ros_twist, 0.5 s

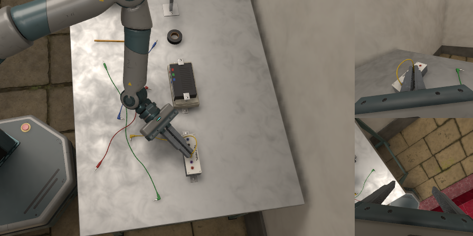R 693 -76 213, 0 0 -100, 0 -100 0, 128. L 696 364 55, 94 -16 -31, -16 -99 0, 6. Camera 748 30 1179, -12 35 -93, 85 53 8

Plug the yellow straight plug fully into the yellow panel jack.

right_twist: {linear: {x: 0.001, y: 0.001, z: -0.001}, angular: {x: 0.00, y: 0.00, z: 0.00}}
right_gripper: {position: 0.128}
left_twist: {linear: {x: 0.001, y: 0.001, z: 0.019}, angular: {x: 0.00, y: 0.00, z: 0.00}}
left_gripper: {position: 0.000}
